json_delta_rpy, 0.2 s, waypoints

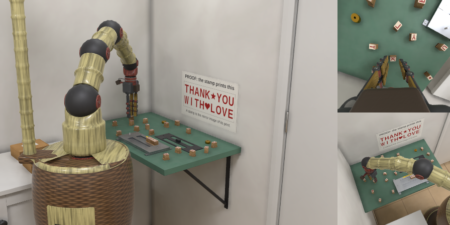R 782 -57 69, -1 0 -100, -93 38 1, 34. Camera -1448 -416 723, 96 7 -28, 7 -100 1

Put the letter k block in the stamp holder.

{"arm": {"position": {"x": 2.8, "y": 1.1, "z": -9.9}, "rotation": {"roll": 0.0, "pitch": -0.4, "yaw": 0.2}}}
